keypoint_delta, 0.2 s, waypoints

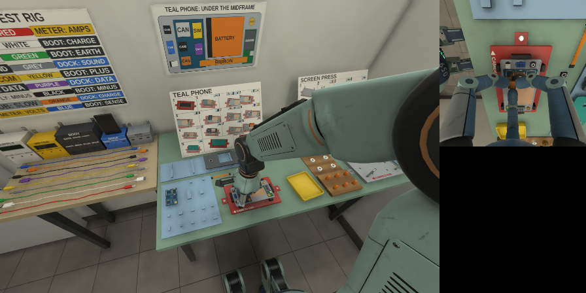R 88 548 288, 1 100 0, 28 -1 96, 13, tips 0 -15 133, 11 7 133, -13 8 133. Base. Head -14 46. Camera 1396, 0 72 70, 100 0 0

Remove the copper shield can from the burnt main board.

R521498531504500512497500488t500508495i491495493m510494493 B500500500 E500500
